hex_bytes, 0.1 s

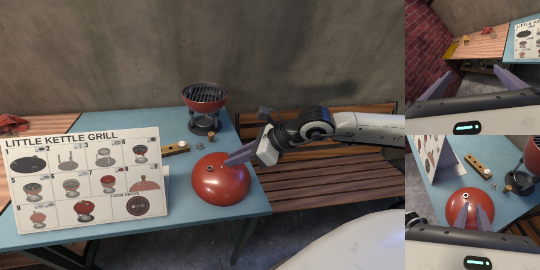R 92 402 354, -56 77 30, 46 0 89, 24. L -523 81 -218, -66 50 57, 75 37 55, 128. Base. Head -27 40. Camera 516, 0 64 77, 100 0 0

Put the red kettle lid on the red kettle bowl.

7F27FD872800800800CFB800800800800800800000800800800800800
